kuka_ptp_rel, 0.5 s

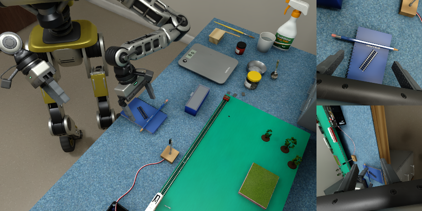R joints 94 27 -106 128 -139 57 -16, 394 42 153, 50 50 -71, -50 -50 -71, 50. L joints 29 55 -45 127 35 -104 96, 384 290 49, 29 29 -91, 71 -71 0, 110. Torso joints 399. Camera 934 239 770, -60 12 -79, 18 98 1

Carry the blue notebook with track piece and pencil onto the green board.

L: PTP_REL {A1 -2.60, A2 -0.91, A3 -2.09, A4 -2.42, A5 -3.50, A6 3.50, A7 0.01}
